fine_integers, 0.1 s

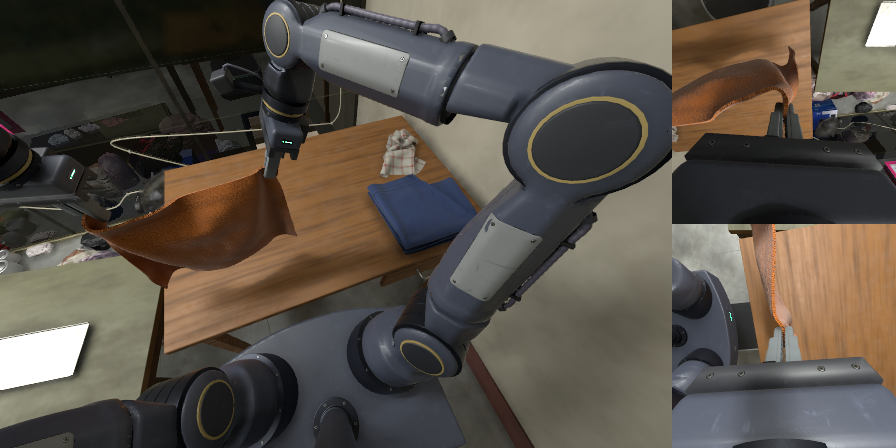R 404 0 1161, 1 38 -93, 100 -1 0, 3. L 385 294 1162, 13 -2 -99, 20 98 0, 3. Base. Head -17 57. Camera 38 -20 1504, 51 -16 -84, -30 -96 0
40436,-41,116105,-20188,-20051,-3965,309,38455,29405,116160,3039,29891,-162,296,0,0,0,-3004,10005

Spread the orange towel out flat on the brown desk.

40436,-46,116116,-20191,-20013,-3983,490,38456,29400,116169,3015,29896,-157,0,-15,-14,1,-3002,10005
